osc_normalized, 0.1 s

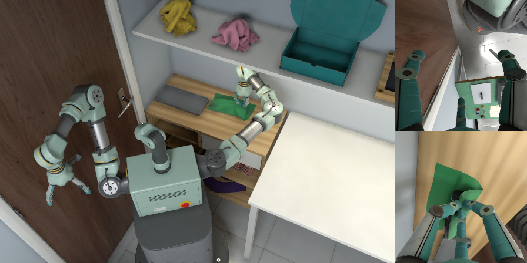R 506 -479 78, 0 1 -100, -67 75 1, 2, tips 0 -7 148, 8 6 148, -8 6 148. L 15 369 345, 3 6 -100, -37 -93 -7, 142, tips 0 82 147, 71 -41 147, -71 -41 147. Base. Camera -791 -39 1579, 61 -9 -79, -20 -98 -5

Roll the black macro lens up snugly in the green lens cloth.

[0.024, -0.040, -0.037, 0.003, 0.002, 0.042, 0.94, 0.000, 0.000, 0.000, 0.000, 0.000, 0.000, 0.000, 0.000, 0.000, 0.000, 0.000, 0.000, 0.000, 0.000, 0.000, -1.00, 0.000, 0.000, 0.000, 0.000, 0.000, 0.000, 0.000, 0.000, 0.000, 0.000, 0.000, 0.000]
